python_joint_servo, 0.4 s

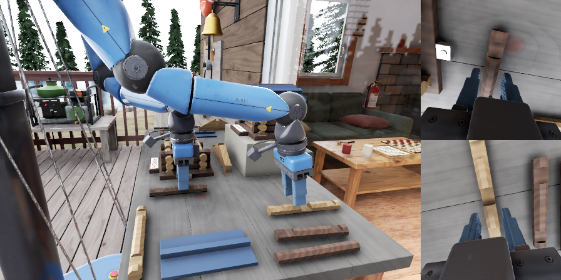R joints 4 27 54 1 -70 -3, 634 -256 53, 21 -1 -98, -2 -100 0, 36. L joints -49 13 74 0 -88 49, 368 -110 39, 0 0 -100, 0 -100 0, 36. Torso joints 794. Base. Camera 314 -714 362, 20 93 -31, 98 -21 2
right.servo_j([0.077, 0.480, 0.949, 0.010, -1.221, -0.055])
right.gripper.move(0.036)
left.servo_j([-0.847, 0.232, 1.294, 0.000, -1.529, 0.847])
left.gripper.move(0.036)
torso.move(0.794)
base.move(0.000, 0.000, 0.000)

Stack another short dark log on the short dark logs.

left.servo_j([-0.847, 0.245, 1.202, 0.000, -1.449, 0.847])
